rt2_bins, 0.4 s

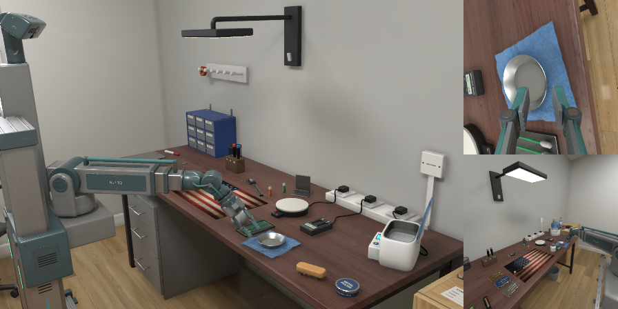R 556 -411 75, 45 -41 -80, -84 12 -53, 28. Base. Camera -274 -1588 786, 52 81 -28, 84 -55 -3

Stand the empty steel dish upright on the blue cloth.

0 117 138 164 128 128 128 22 128 128 128
